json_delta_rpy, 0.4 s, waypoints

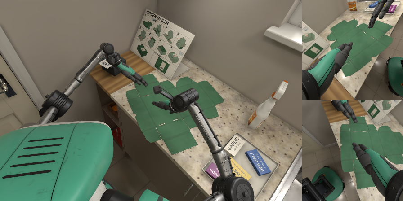R 444 -75 1045, -45 22 -87, 87 34 -36, 29, tips 56 103 75, 27 143 97, 4 153 103, -17 144 98, -39 118 91. L 583 159 1016, -33 -7 -94, -55 82 14, 30, tips 55 -104 74, 27 -143 97, 4 -154 102, -17 -144 98, -40 -121 88. Base. Camera 6 -211 1708, 61 24 -76, 42 -90 5

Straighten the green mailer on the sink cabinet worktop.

{"right": {"position": {"x": 49.0, "y": -10.1, "z": -50.0}, "rotation": {"roll": 0.0, "pitch": 0.1, "yaw": 0.0}, "thumb": {"thumb_x": -0.1, "thumb_y": 0.1, "thumb_z": 0.2}, "index": {"index_x": 0.2, "index_y": 0.4, "index_z": -0.5}, "middle": {"middle_x": 0.0, "middle_y": 0.4, "middle_z": -0.5}, "ring": {"ring_x": -0.1, "ring_y": 0.7, "ring_z": -0.8}, "little": {"little_x": -1.1, "little_y": 3.5, "little_z": -4.5}}, "left": {"position": {"x": 48.4, "y": -32.5, "z": -40.0}, "thumb": {"thumb_x": 0.1, "thumb_y": 0.1, "thumb_z": 0.0}, "index": {"index_x": 0.1, "index_y": 0.3, "index_z": 0.1}, "middle": {"middle_x": -0.1, "middle_y": -0.1, "middle_z": -0.2}, "ring": {"ring_x": 0.1, "ring_y": -0.2, "ring_z": -0.2}, "little": {"little_x": -0.6, "little_y": -2.4, "little_z": -3.2}}, "base": {"forward": -0.1, "left": -0.2, "turn_left": 0.1}}
